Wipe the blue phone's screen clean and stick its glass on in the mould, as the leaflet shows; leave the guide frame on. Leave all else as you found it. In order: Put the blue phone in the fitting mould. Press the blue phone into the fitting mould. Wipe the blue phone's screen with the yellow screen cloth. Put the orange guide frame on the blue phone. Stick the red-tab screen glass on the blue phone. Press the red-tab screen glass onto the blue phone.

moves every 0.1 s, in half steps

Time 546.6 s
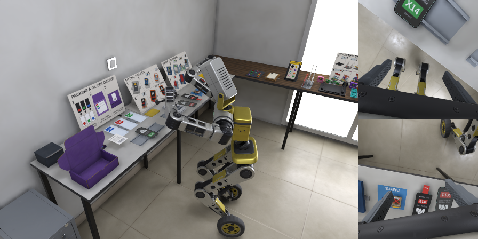C532 R563716741500600500486500401110e519674685 L483727614500600500514500599110e493683543

hold
B499500502
B497500508
B495500517
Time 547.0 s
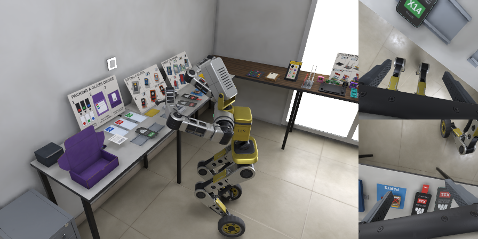C532 R562716740500600500487500401110e519674684 L484727612500600500513500599110e494683542

B492500526
R499500499 B489500534
L501500499 B486499542
B484499549
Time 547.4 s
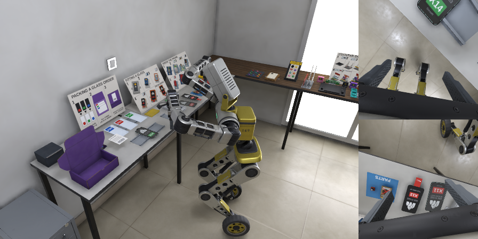C532 R551716737500600500498500400110e515674677 L488727600500600500502500600110e504683533

R499500501 B482499555
L499500499 B480499561
R499500499 B478499567
B477499572
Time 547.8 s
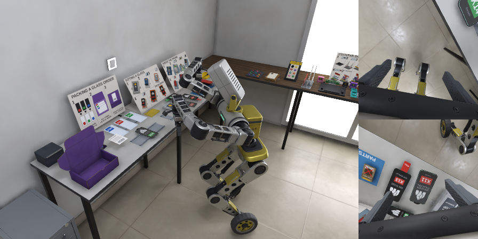C532 R534716727500600500518500402110e511674663 L498727582500600500482500598110e526683519

L501500499 B476498575
B475498578
B474498581
B473498582
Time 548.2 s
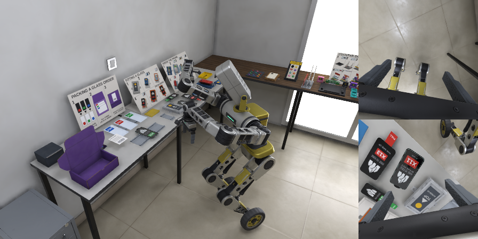C532 R518716714500600500538500407110e508674643 L514727564500600500462500593110e558683507

B473498582
B474498581
B474498580
B475498578
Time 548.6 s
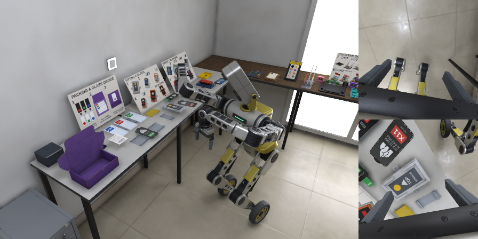C532 R501716691500600500562500421110e511674623 L539727546500600500438500579110e592683504

B476498575
B477499571
B478499566
B480499560
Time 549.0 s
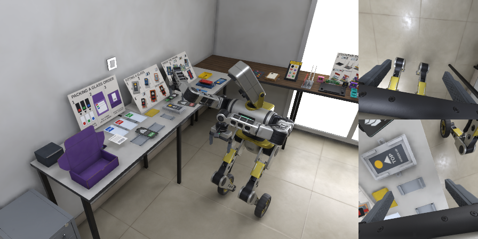C532 R494716672500600500577500436110e518674607 L561727537500600500423500564110e623683508

B483499554
B485499547
R500500500 B487499540
R500500503 L499500501 B490500532
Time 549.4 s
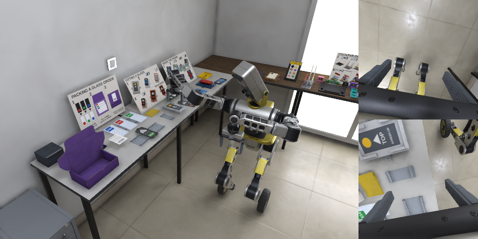C532 R491716658500600500585500447110e524674597 L575727535500600500415500553110e642683514

B493500524
L497500500 B495500515
R500500503 B497500507
B496500498
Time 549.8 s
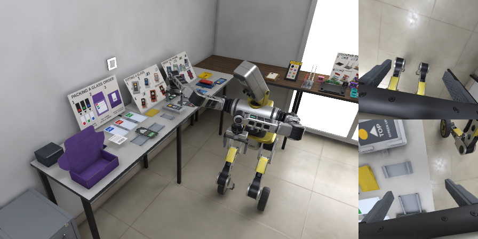C532 R490716655500600500587500450110e526674594 L579727534500600500413500549110e649683517

B489500488
B478500478
B468501468
R501500504 L500498503 B459502460
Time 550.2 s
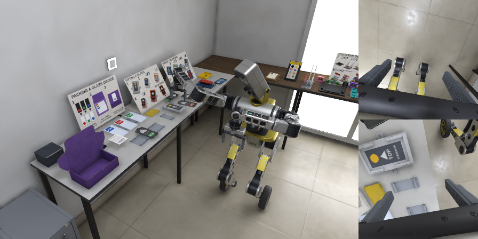C532 R499716675500600500583500444110e529674607 L578727547500600500417500556110e647683523

B452502452
L500498503 B446503445
B440503439
B436504436
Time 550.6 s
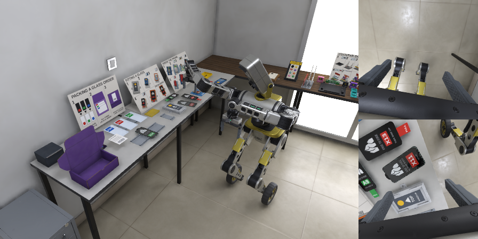C532 R524716717500600500572500431110e541674643 L580727578500600500428500569110e643683541

R501500501 B433504433
L500500500 B432504431
B432504431
B434505433
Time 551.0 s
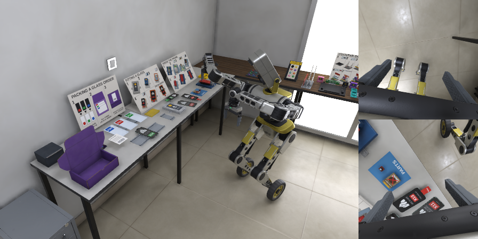C532 R563716761500600500556500417110e565674686 L589727614500600500444500583110e644683565

B437504436
B441503440
B447503446
B454503453
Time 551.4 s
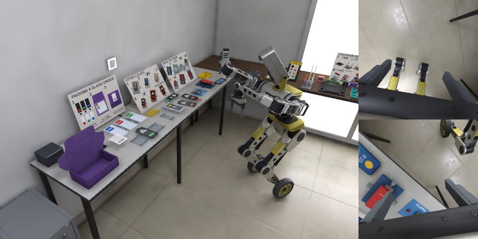C532 R603716791500600500541500409110e593674718 L603727641500600500459500591110e648683584

L500502497 B461502461
B470500469
R499500499 B480500479
B489500489
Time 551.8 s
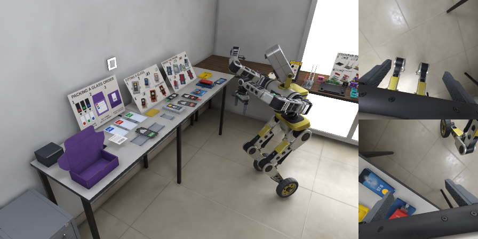C532 R624716803500600500533500406110e610674733 L611727653500600500467500594110e652683594

R496500496 L499500496
L500500497
hold
hold
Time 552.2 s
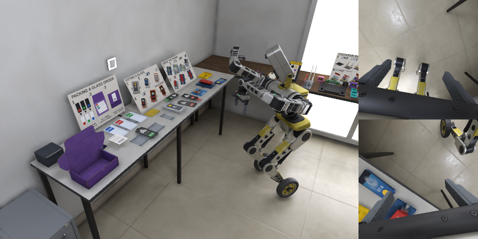C532 R624716803500600500533500406110e611674733 L611727653500600500467500594110e652683595

hold
R492508518500494500477
R485518539500486500500
R476530562500478500500
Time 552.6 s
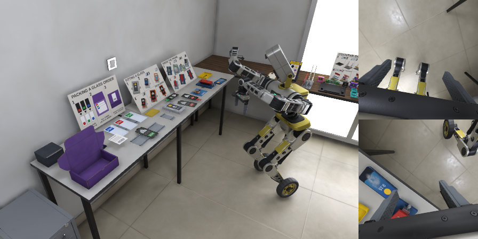C532 R622718807500600500537500407087e611675737 L611727653500600500467500594110e652683595

R470536576500472500500
R467540584500470500500
R465542588501470501500
R465542588501468501500
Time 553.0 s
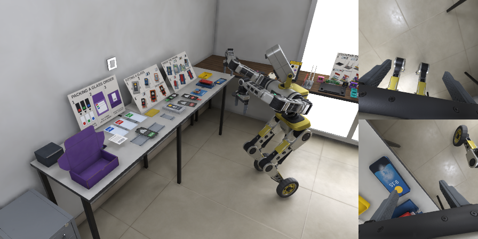C532 R615728827500600500559499419087e612677753 L611727653500600500467500594110e652683595

R467540587501468501500
R465540585501470501500
R467538581501470501500
R474530566501476501500
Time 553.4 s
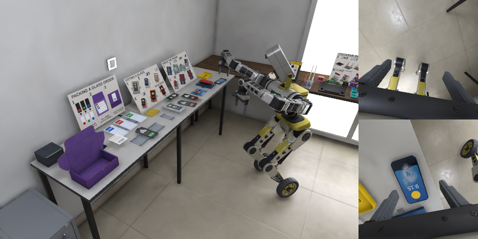C532 R609735843501600499574499433087e618683772 L611727653500600500467500594110e652683595

R481520546501484501500
R490510524501492501500
hold
hold
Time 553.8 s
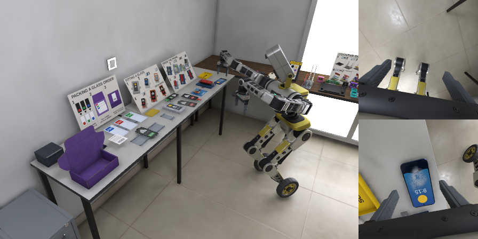C532 R606738849500600500579500439087e622687779 L611727653500600500467500594110e652683595

hold
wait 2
R499500501
hold
R499500501
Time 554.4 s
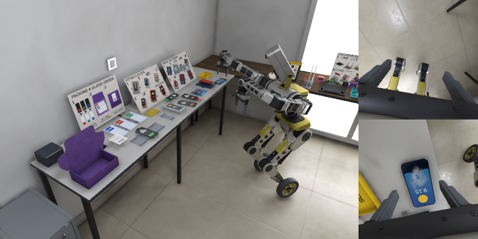C532 R606738849500600500579500439087e622687779 L611727653500600500467500594110e652683595

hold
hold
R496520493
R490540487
